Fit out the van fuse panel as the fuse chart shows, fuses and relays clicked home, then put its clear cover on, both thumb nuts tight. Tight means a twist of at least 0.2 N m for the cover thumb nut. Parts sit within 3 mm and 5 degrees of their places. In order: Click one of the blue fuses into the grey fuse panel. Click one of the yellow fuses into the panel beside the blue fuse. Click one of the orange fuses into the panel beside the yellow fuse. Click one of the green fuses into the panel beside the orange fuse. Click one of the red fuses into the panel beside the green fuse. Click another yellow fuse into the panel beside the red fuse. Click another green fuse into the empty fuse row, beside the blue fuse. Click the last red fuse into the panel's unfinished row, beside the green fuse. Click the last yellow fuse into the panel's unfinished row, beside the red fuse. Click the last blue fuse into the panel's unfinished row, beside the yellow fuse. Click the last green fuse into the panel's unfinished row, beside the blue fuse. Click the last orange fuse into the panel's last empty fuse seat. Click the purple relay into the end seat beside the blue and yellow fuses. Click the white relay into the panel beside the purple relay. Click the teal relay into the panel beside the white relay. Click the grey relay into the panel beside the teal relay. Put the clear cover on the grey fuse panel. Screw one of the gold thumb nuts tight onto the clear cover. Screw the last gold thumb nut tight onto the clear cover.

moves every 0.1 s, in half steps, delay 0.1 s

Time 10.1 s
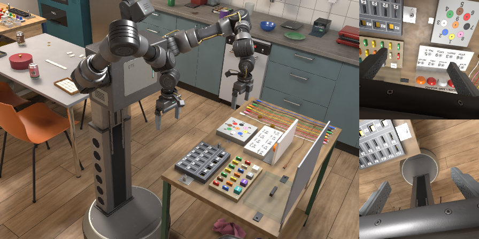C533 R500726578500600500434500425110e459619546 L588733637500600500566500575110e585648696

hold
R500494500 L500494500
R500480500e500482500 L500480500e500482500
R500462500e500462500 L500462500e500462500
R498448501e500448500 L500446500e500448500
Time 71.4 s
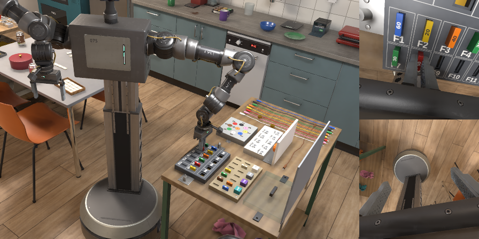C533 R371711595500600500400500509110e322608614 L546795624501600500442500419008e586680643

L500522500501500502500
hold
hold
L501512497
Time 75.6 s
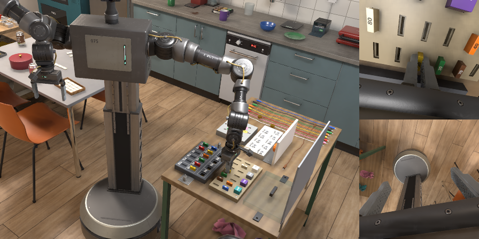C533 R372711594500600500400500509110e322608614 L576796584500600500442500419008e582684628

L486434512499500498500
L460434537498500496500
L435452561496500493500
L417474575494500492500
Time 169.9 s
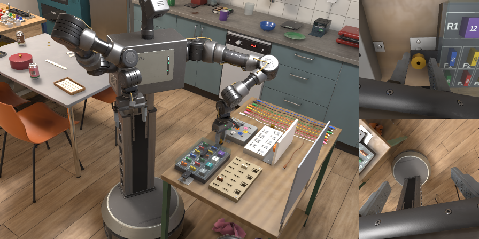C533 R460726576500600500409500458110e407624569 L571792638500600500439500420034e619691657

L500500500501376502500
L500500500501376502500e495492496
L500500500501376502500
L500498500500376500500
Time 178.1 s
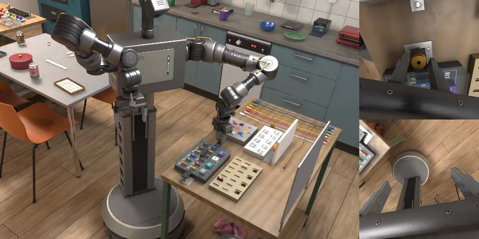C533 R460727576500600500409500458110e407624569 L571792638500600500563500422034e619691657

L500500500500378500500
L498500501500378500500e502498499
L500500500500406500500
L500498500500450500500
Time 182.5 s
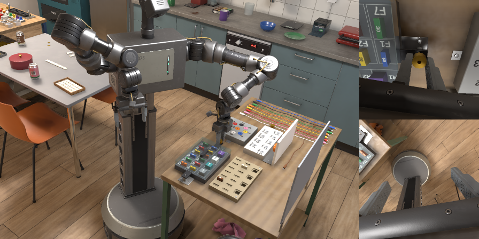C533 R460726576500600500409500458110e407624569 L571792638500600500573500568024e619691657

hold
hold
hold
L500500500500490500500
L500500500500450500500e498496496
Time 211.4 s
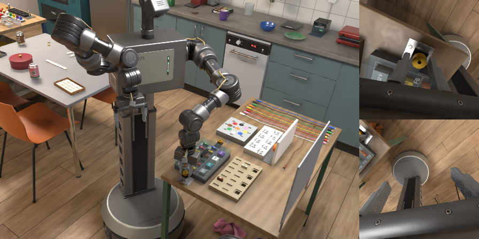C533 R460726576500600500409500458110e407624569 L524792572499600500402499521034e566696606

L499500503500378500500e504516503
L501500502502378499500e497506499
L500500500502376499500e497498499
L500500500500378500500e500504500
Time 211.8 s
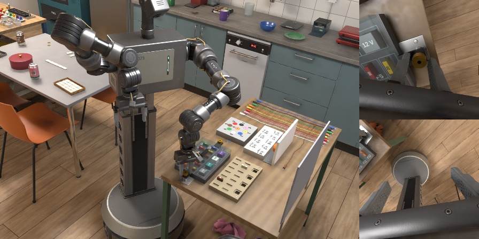C533 R460726576500600500409500458110e407624569 L523792572499600500417500444034e567698607

L500500500500376500500e500502500
L500500500500378500500e500502500
L500500500500378500500e496494497
L500500500500378500500
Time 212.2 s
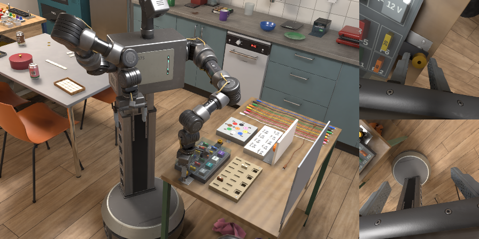C533 R460727576500600500409500458110e407624569 L523792572500600500485500401034e567698607

L500498500500378500500e500496500
L501500502502376499500
L500498500500378500500e496494497
L501500502500378500500e500498500
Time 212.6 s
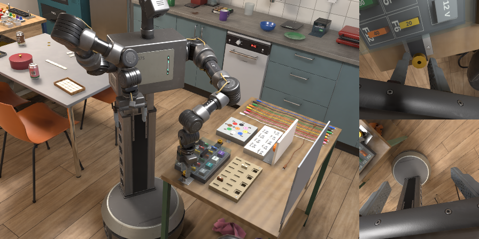C533 R460726576500600500409500458110e407624569 L523792572500600500553500415034e567698607

L500500500500378500500e500490500
L500500500500376500500
L500500500500384500500
L501500502500422500500
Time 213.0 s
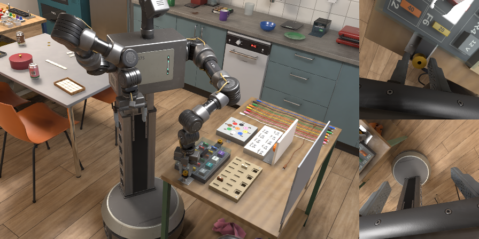C533 R460726576500600500409500458110e407624569 L523792572500600500598500480034e566698606

L501500502500466500500
hold
L500500500500500500466
hold
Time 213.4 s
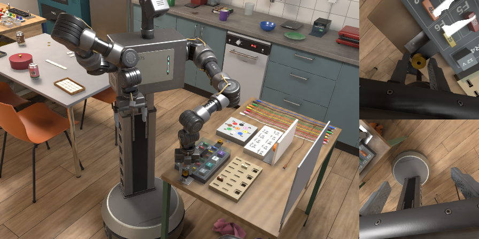C533 R460726576500600500409500458110e407624569 L524792572500600500600500504034e567701607

hold
hold
L500500500500508500500
L500500500500544500500e495482494
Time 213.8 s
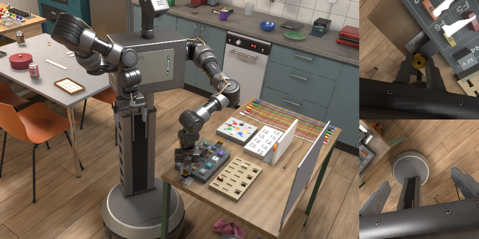C533 R460726576500600500409500458110e407624569 L524792572500600500600500504024e567701607

L500500500500586500500
L500500500500614500500
L500500500500622500500
L500500500500622500500e489468492
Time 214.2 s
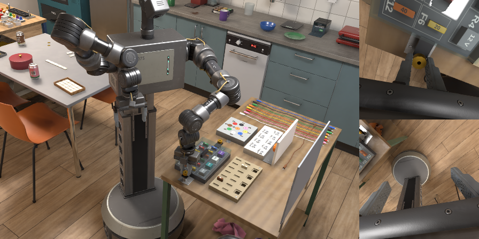C533 R460726576500600500409500458110e407624569 L524792572500600500581500441024e566696606

L498500501500622500500
L498500501500624500500
L498500501500622500500e486466494
L498500501500622500500
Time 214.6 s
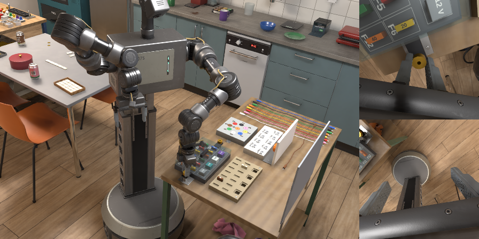C533 R460726576500600500409500458110e407624569 L524792572500600500523500403024e564691605

L498500501500622500500
L498500501500622500500
L498500501500622500500e481468494
L499500503500622500500e485482497
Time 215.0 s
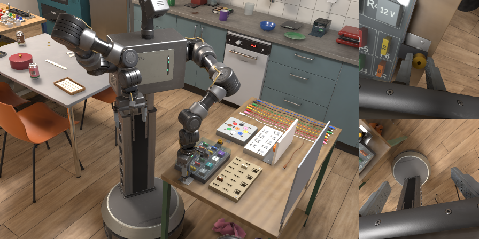C533 R460726576500600500409500458110e407624569 L524792572500600500438500422024e561684604

L499500503500622500500e497494499
L499500503500622500500
L499500503500622500500e500502500
L499500503500622500500e502498499
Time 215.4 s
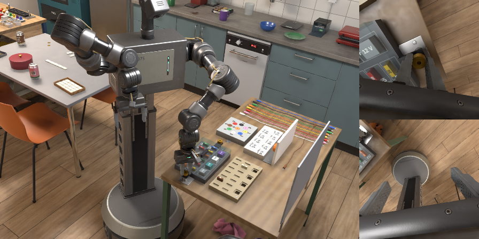C533 R460726576500600500409500458110e407624569 L524792572500600500402500481024e560682603

L499500503500622500500e504502500
L499500503500622500500e500502500
L499500503500622500500e503506501
L499500503500622500500e504500500
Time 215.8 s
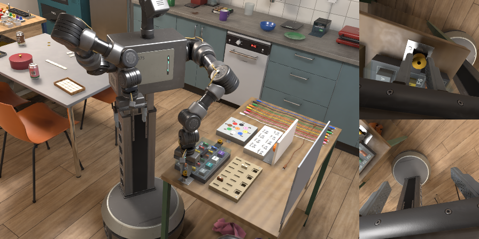C533 R460727576500600500409500458110e407624569 L523792572500600500425500566024e559683603

L499500503500622500500e500502500
L501500502500622500500e497496499
L501500502500622500500e500500500
L501500502500620500500e503506501
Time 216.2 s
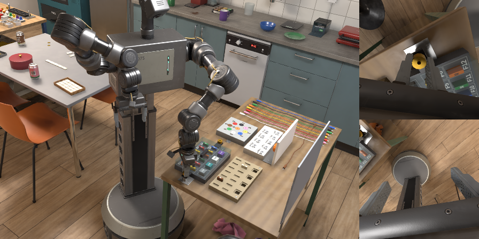C533 R460726576500600500409500458110e407624569 L523792572500600500487500599024e559682603

L501500502500620500500e500500500
L501500502500622500500
L501500502500614500500
L501500502500578500500
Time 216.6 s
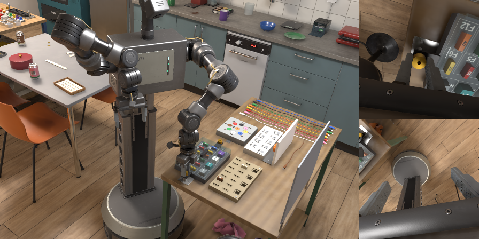C533 R460726576500600500409500458110e407624569 L523792572500600500569500572024e557680603

hold
hold
L501500502500500500500
hold
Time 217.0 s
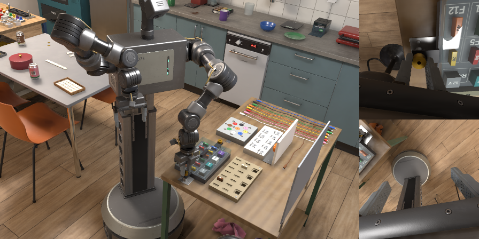C533 R460726576500600500409500458110e407624569 L523792572500600500579500561024e556679603

L500500500500500500510
hold
hold
hold
L500500500500476500500
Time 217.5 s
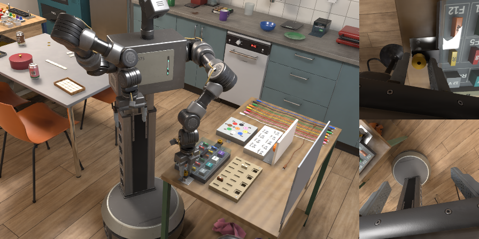C533 R460726576500600500409500458110e407624569 L523792572500600500579500561034e556679603

L500500500500432500500
L500500500500396500500
L501500502500380500500
L500500500500378500500
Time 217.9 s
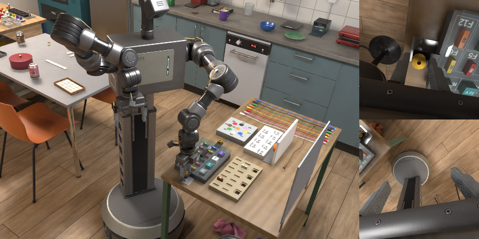C533 R460726576500600500409500458110e407624569 L523792572500600501543500590034e560684604

L500500500500378500500
L500500500500380500500
L500498500500380500500
L500500500500378500500
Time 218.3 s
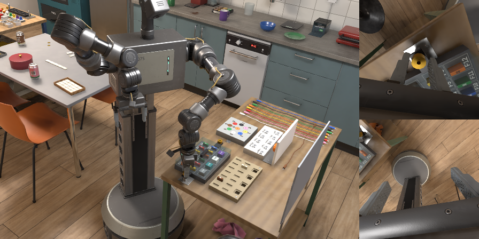C533 R460726576500600500409500458110e407624569 L523792572499600500465499594034e564690605

L500500500500376500500
L500500500500378500500
L500500500500378500500
L500500500502380499500
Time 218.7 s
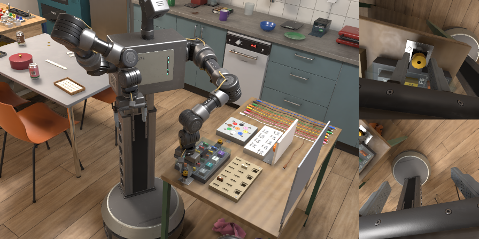C533 R460726576500600500409500458110e407624569 L523792572499600500408499539034e566697606

L500500500502380499500e498512501
L500500500500378500500e501506502
L500500500499378498500e501498502
L501500502500378500500e499500498
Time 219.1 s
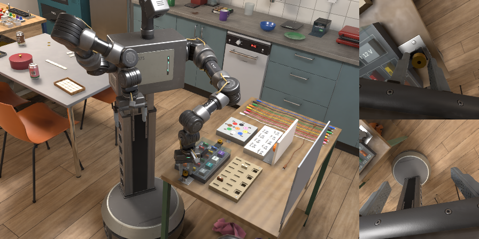C533 R460726576500600500409500458110e407624569 L523792572500600500408500460034e567699607

L500500500500378500500e495492496
L500498500500378500500
L500500500500378500500e496498497
L501500502500378500500
